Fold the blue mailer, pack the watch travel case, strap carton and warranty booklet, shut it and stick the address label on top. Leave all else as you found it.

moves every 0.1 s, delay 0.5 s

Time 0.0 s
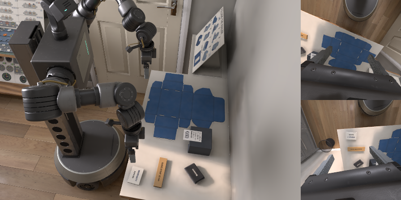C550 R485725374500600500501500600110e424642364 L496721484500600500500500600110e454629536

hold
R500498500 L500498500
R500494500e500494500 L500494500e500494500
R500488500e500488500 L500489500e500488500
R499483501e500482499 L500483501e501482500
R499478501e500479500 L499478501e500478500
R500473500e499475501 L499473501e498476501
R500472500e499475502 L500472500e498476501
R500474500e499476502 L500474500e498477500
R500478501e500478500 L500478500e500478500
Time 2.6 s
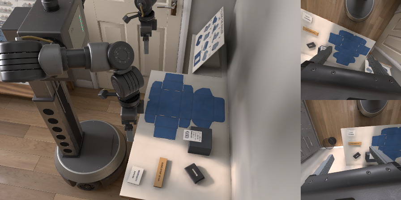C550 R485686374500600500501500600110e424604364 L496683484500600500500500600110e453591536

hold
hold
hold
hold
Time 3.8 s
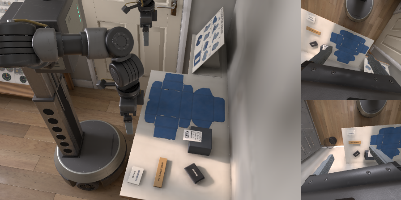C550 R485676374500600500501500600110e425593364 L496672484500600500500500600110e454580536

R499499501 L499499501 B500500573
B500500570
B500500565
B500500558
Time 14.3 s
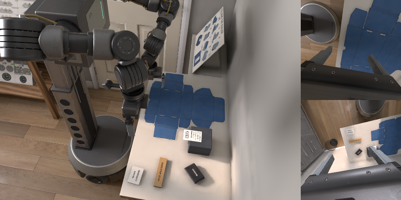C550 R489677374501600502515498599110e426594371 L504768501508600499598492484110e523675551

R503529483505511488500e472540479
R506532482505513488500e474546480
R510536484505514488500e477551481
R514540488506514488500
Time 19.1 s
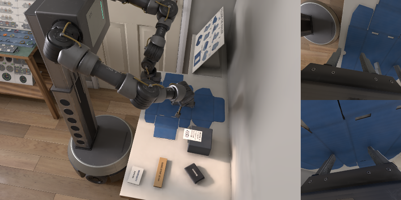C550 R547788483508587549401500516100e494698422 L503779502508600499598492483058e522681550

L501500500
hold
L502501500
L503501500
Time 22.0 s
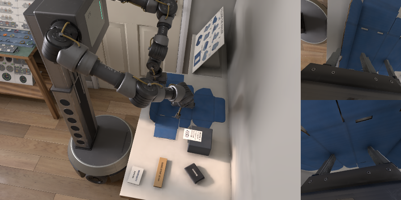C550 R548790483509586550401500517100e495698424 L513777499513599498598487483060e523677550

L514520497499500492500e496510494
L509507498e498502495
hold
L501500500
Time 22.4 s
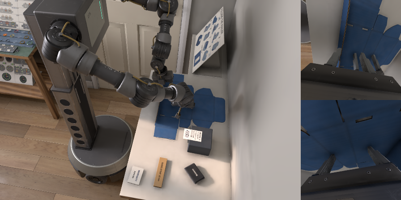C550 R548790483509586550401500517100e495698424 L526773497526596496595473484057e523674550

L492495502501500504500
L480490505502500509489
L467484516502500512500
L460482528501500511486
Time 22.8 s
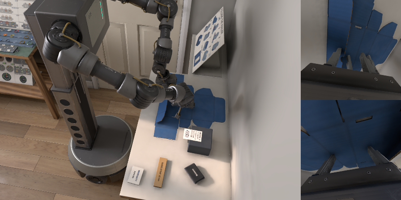C550 R548790483509586550401500517100e494698423 L532779496536593494592463484058e522678548

L462487540501500509500e508490529
L467496548
L471503553501500503500
L474508553
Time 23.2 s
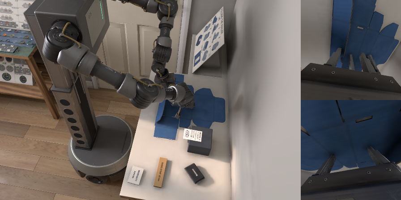C550 R548790483509586550401500517100e494698423 L528776497531595495594469484058e522676549

L480516551
L486524545
L500537527e492525531
L514545509e490527518
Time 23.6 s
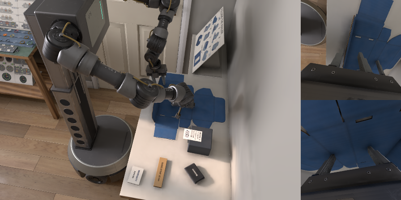C550 R548790483509586550401500517100e494698423 L513771511520598496596479483044e525673560

L522532498
L524514496
L526502494
L527500493
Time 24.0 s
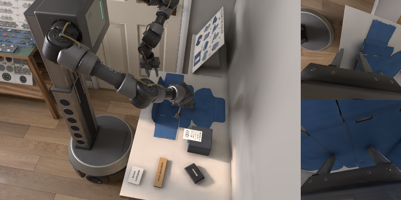C550 R548790483509586550401500517100e494698423 L504777531519598496597481484044e525679576

L523496489
L517492484
L510489479
L506489477e504491478
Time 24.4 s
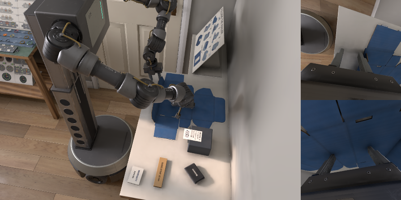C550 R548790483509586550401500517100e494698423 L510790533519598497597481483044e522686581

L501492477
L499496479
L497499482
L496501484500500500488
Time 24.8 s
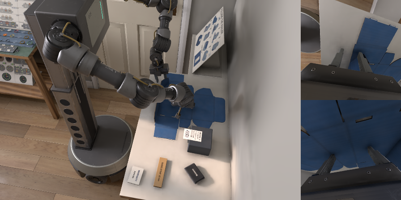C550 R548790483509586550401500517100e494698423 L519788529519598497597481483044e523684579

L496501485
L496501487500500500471
L496501492
L497501496500500500471
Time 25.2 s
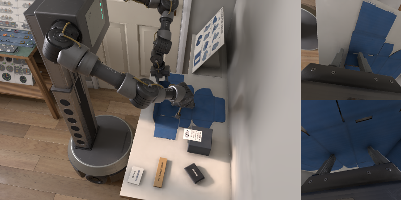C550 R548790483509586550401500517100e494698423 L520784520519598497597481484044e524682571

hold
L498501499
hold
hold
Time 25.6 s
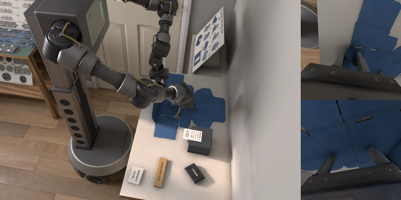C550 R548790483509586550401500517100e494698423 L518784514519598497597481484029e523683565

hold
R495489497498500500497
R490470493496500500481
R480461486492501500500
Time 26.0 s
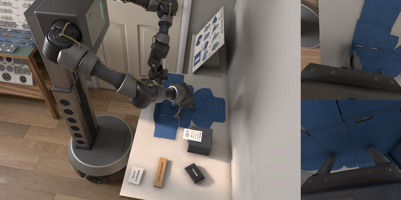C550 R548790483509586550401500517100e494698423 L517784513520598497597480484006e523683564

R465469479487501500479
R455476476484500500500e495480468
R452481475483500500481e497481476
R452484475483500500500e499483484
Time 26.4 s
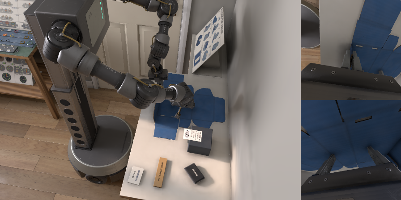C550 R547790483509586550401500517100e494698421 L517784513520598497597480484006e523683564

R452487475484501500495e500487489
R450493477486501499500
R450499479488501498500e500494495
R449505480490500497500e502492499
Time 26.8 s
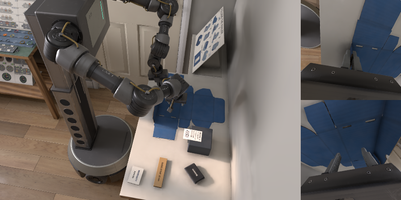C550 R537777477509592537402503518063e492690406 L517784513519598497597480484006e523683564

R450508480491501496500e505491504
R455516481492501496500e503502508
R465525483493501497500
R486538488495500498500
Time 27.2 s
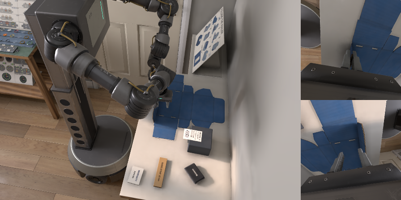C550 R515771466511598514402509518044e492685400 L517784513519598497597481484006e523683564

R507543493
R519531494
R523513495
R525501497
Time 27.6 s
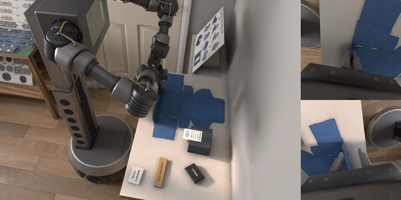C550 R495774458517599501403517517044e492683401 L517784513519598497597480484006e523683564

R526498498
R524495503
R521492509e511490512
R516489516
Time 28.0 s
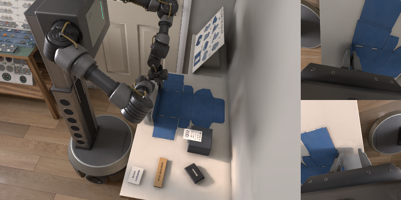C550 R495789454519598496403519517044e488693400 L517784513519598497597481484006e523683564

R512488520
R507492522
R505496521
R503499519
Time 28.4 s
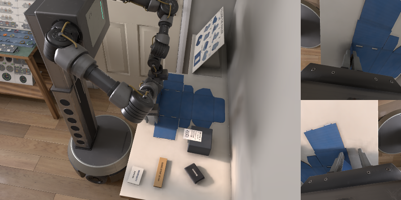C550 R505789453519598497403519517044e489691401 L517784513519598497597480485006e523683564

R501500517500500500488
R500500515
R499500513500500500471
R498500510
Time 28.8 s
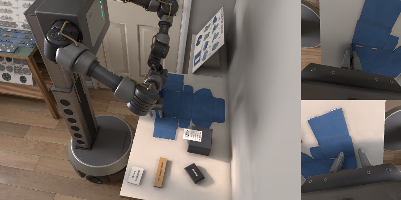C550 R509785459519598497403519517044e494688408 L517784513519598497597480484006e523683564

R497500505500500500475
hold
R499499501
hold
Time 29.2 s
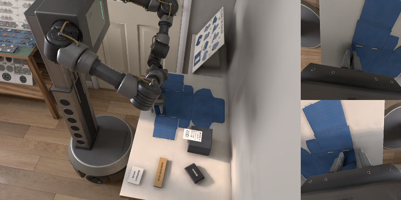C550 R510785467519598497403519517039e496689414 L517784513519598497597480484006e523683564

hold
hold
hold
R500500501500499500519 L499501500500501500518
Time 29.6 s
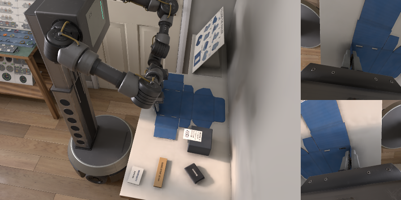C550 R510785470519598497403519517005e497690417 L517784513519598497597481485006e523683564

R500500500 L501501501
R500500498500499501539 L502501503500501501538
R501500493 L505500507
R502500487500501500500 L507500512500499500500
R500500476500508500500 L508500522500492500500
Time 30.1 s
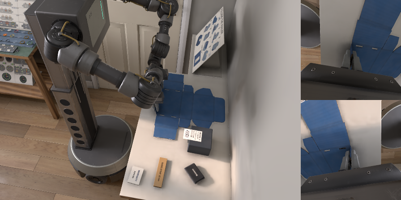C550 R509785470519598496403520517005e497690417 L517784513519598497597481484006e523683564

R497500468501516500500e492497476 L508500530500485500500e502497523
R498500468501520500500 L509500530500481501500
R501501474502520501500 L510501524499480501500
R504501481502520502503 L511501517498480502503
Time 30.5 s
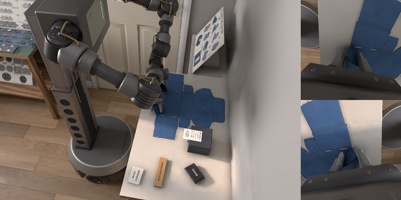C550 R510785468519598496403519517044e496690416 L518785515519598497597481484044e523683566

R505502485503520502504 L510502513498480503500
R506502487503520502500 L510501510498480503500
R506502487503520502500 L510501509498480503504
R507501488503520502500 L511501509497480503500
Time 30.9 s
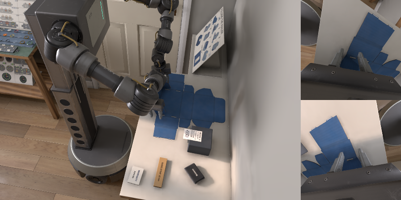C550 R509785457518598494409519537044e493689407 L522785526518598500598482504044e524682574

R507501488503520502500 L511502510497480503500
R507501488503520501500 L511502510497480503500e499499509
R506502488503519501504 L510502509498481503503e499500508
R507502488504519502500 L511501508498481502500e498501509
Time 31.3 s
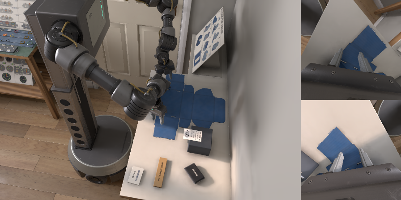C550 R512785451513599494423514562048e491689402 L526785531514599502594486532049e523683580

R507502488504519502505 L510501508498480503500
R507501488503520502500 L510501509497480503500
R506501488503520502500 L511502509497480503503
R507501488503520501500e496499493 L511502509497481502500
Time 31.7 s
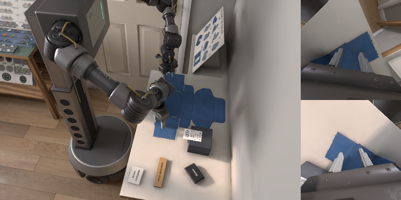C550 R515786445509599495443509582048e488690398 L530786535509600502581492558052e522684585

R507501488503519501500 L510501508498481503500
R507501488503519502500 L510501509498480503500
R507501489504520502504 L511501509497480503503
R507502489504520502500 L511502509497480502500
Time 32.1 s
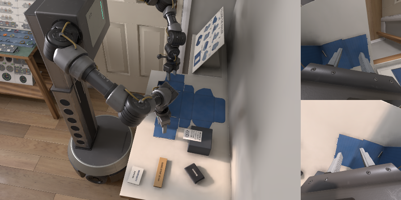C550 R517787441505600498465504593054e486691395 L534787538505600501564496576052e521685589

R507501489503519501500 L510501508498482502500
R505501493502512501500 L506501505499488502500
R502500497 L503500502
hold
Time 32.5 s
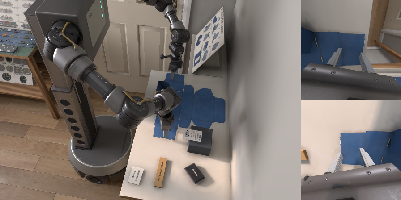C550 R520787436502600502495499600054e484691393 L539787542501600498537502593058e520686592

hold
hold
hold
hold
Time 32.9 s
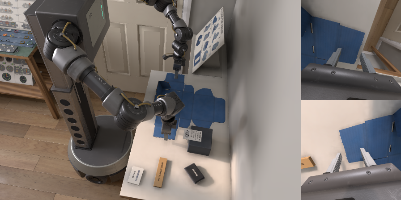C550 R523788432501600505517495598058e482692391 L542788545499600495517505598058e519688595

hold
hold
L498500500
hold
L499500500
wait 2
R501506501501501500500 L504505500498501500500e501499499
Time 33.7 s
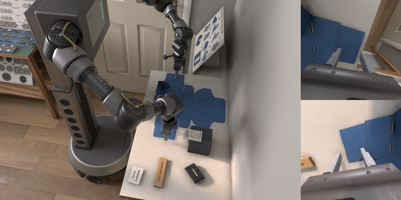C550 R523788432501600505517495598058e482692391 L543788545499600495517505598058e519688595

R502511502502502499500 L508510500497502500500
R501512504 L506511498
R502508506 L502509495
R502504510501500500500
R502502513
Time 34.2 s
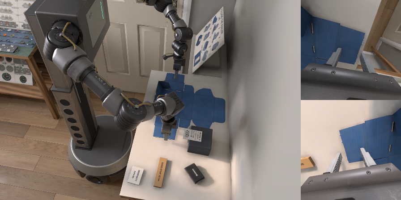C550 R523788432501600505517495598058e482692391 L542788545499600495517505598058e519688595

R502499512
R502495508 L500502499
R502489508
R502484508
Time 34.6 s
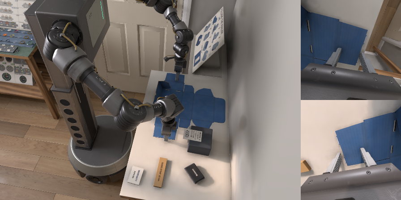C550 R523791433501600507519493598059e482694392 L544791544499600493519507598058e519689593

R503481510
R504481512503500499500e505488498
R504480516505500499500e503489497
R505480520507500498500
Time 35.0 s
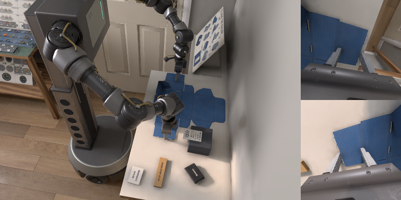C550 R523791435501600506519494598059e483695394 L545792544499600494518506598059e519689593

R505483525509500498500
R506487529510499498500
R507493532511499498500
R507500533512500498500
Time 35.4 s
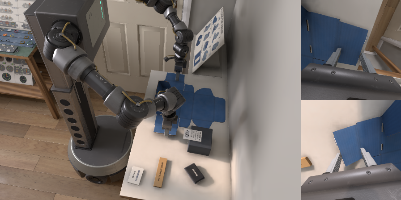C550 R524784437501600507519493598059e484691393 L545792545499600494518506598059e519689593

R507508532512500498500
R506515528512500498500
R505522523513500497500
R504525516513500497500
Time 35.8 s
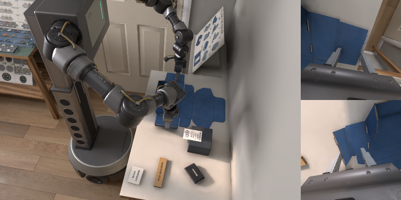C550 R526775446503599516518484597059e485688392 L544792545499600494518506598059e519689593

R504520513513500497500 L500502495
R502519509511500497500
R501518506507500498500
R501515503 L499502496
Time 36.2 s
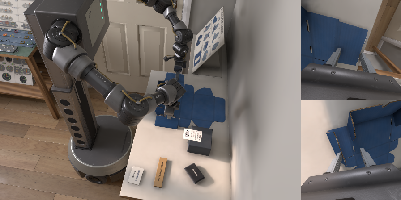C550 R528776459505595530518470594058e485691395 L544792545499600493519507598059e519689593

R500509501 L498502491
L498501487
L498498487
L499494489
